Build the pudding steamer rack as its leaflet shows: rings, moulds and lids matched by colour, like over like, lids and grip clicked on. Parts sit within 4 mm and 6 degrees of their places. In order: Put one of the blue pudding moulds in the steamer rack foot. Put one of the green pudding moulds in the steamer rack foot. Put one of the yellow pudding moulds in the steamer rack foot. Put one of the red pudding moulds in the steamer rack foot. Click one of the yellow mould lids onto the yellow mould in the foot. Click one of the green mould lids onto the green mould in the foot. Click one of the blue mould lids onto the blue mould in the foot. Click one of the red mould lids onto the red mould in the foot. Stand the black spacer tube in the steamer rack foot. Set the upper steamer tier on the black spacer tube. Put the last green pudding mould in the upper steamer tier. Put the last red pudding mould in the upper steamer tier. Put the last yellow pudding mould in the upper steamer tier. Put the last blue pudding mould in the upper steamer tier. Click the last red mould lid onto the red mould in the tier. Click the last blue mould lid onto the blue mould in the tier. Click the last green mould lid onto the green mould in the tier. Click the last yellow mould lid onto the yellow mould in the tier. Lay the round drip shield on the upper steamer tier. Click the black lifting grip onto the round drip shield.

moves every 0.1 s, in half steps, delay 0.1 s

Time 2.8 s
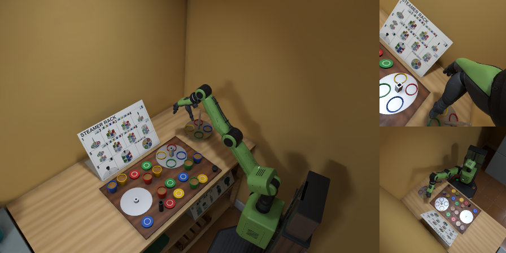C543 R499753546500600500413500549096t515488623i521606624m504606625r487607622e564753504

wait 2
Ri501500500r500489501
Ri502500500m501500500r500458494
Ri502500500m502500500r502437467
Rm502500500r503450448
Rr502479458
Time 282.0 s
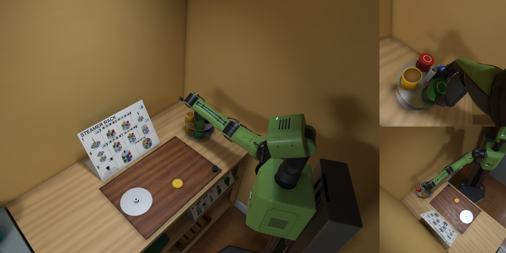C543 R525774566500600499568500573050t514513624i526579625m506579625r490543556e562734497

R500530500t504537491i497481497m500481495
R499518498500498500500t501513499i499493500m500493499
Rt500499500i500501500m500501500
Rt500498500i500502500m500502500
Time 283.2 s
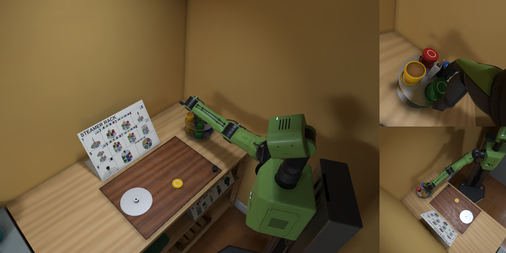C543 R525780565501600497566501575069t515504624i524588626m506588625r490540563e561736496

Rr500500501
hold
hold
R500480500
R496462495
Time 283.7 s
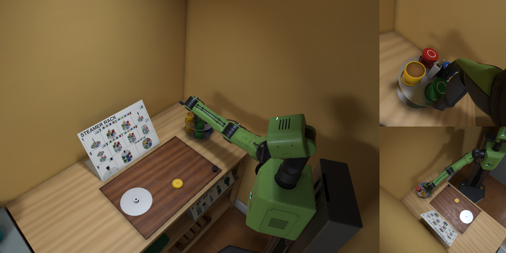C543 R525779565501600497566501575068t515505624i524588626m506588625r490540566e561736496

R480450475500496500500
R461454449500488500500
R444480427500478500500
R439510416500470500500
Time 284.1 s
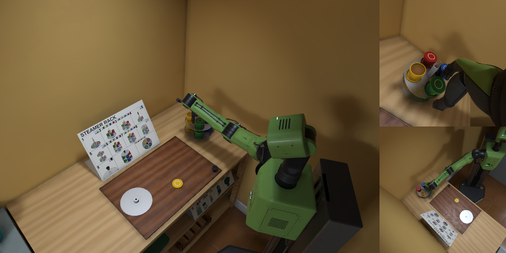C543 R519770559501600498562501578068t515505624i524588626m506588625r490540566e561736496

R443526415500464500500
R452526421500462500500
R459524426500460500500
R461522429498460501500
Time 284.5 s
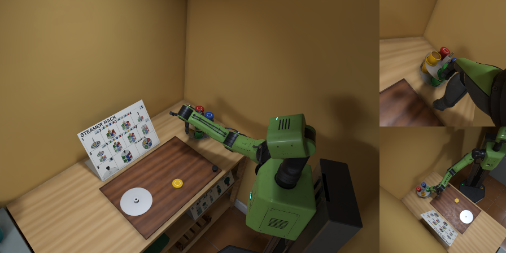C543 R509775541502600499539500592067t515505624i524588626m506588625r490540566e563745490

R463520433498462501500
R467520435498462501500
R470518435500462500500
R473518436500462500500i500501500m500501500
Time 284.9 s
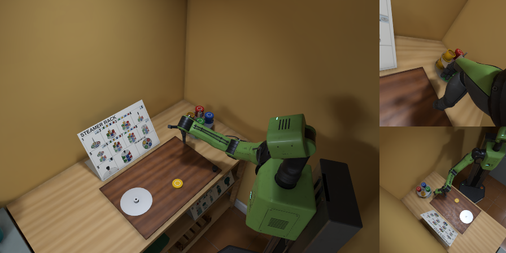C543 R502779527502600499512500599067t515505624i524588626m506588625r490540566e566753485

R476520433500462500500
R476520433500462500500
R478520432498462501500
R482522431498462501500
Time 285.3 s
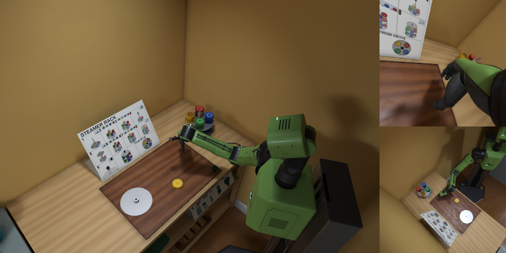C543 R498783514502600500484500599068t515505624i524588626m506589625r490540566e570759479

R485522429500460500500
R487522428500460500500
R488522425498462501500
R489524424498462501500
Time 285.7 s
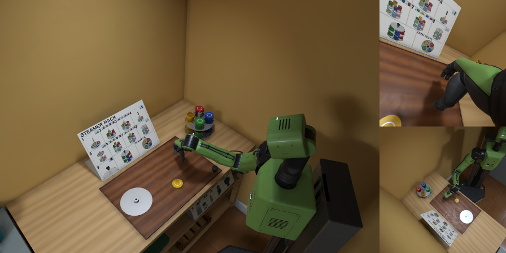C543 R495787499502600500456500590068t515505624i524588626m506589625r490540566e574765472

R492524421500462503500
R497524421500462503500
R501526420498462501500
R504526420500464500500
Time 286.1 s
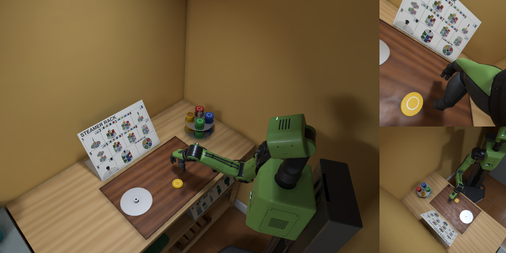C543 R494792483500600501433500575068t515505624i524588626m506589625r490540566e579771462

R505522435500472500500
R504514455498482501500
R502508476498490501500
hold
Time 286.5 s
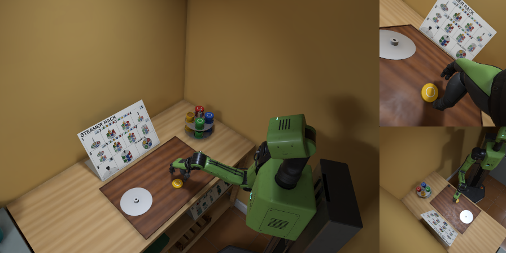C543 R496796472500600500421499561068t515505624i524588626m506589625r490540566e583775453

R498502497499500498500
hold
hold
hold
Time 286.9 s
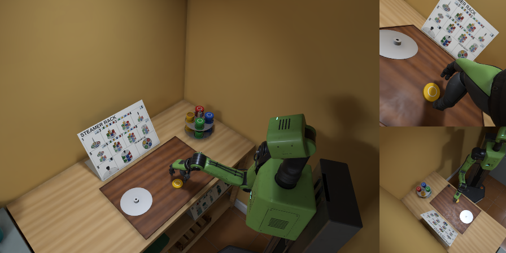C543 R495796471500600500420500561068t515505624i524588626m506589625r490540566e583776452

hold
R496516498500496500500
R489536495500492500500
R492552496500492500500
R496558498500492500500
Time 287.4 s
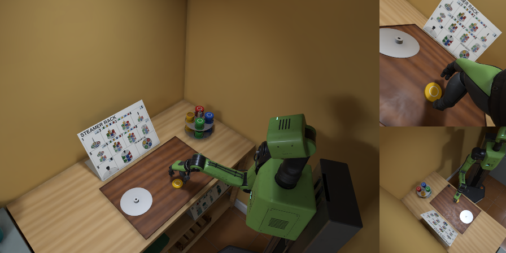C543 R494800471500600500419500558068t515505624i524588626m506589625r490540566e584776451

R502548499
R502532499
R500516500501498502500
hold
